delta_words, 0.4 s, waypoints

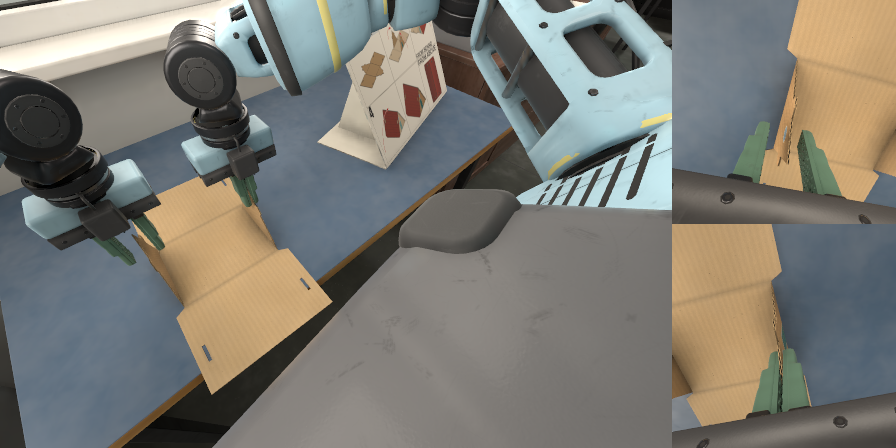R -147 343 327, 0 100 0, 78 0 63, 1. L -280 339 221, 0 100 -1, 77 1 64, 30. Base. Camera 428, 0 79 62, 100 0 0

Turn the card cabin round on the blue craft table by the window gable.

R right 0 tipaway 0 close 1 L right 1 down 4 tipaway 0 B500500500
